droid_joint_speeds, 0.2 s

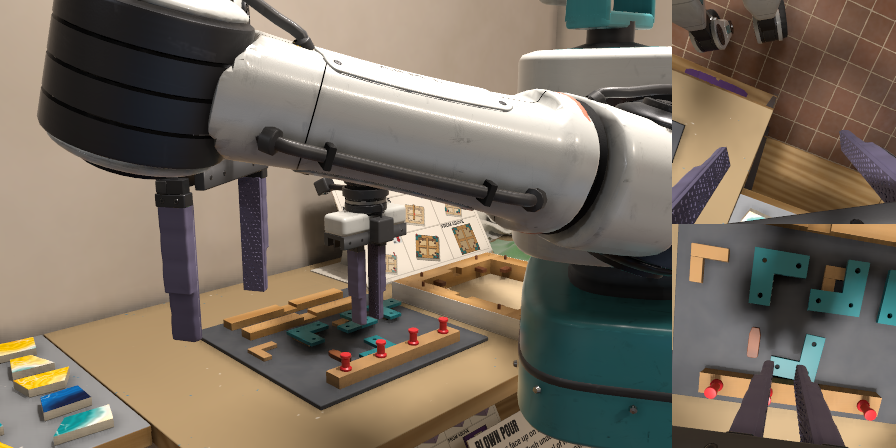R joints 78 63 -84 120 -97 89 88, 384 -272 78, -1 -1 -100, -52 -85 1, 24. L joints 108 40 -89 109 107 -97 71, 405 150 241, 0 0 -100, 0 100 0, 128. Torso joints 355. Base. Camera 104 704 458, 31 -92 -23, -95 -32 -2

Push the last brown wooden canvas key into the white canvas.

[-0.08, -0.51, -0.03, -0.40, -0.10, -0.04, 0.16, 0.81, 0.00, 0.00, 0.00, 0.00, 0.00, 0.00, 0.01, 0.00, 0.000, 0.000, 0.000, 0.00]
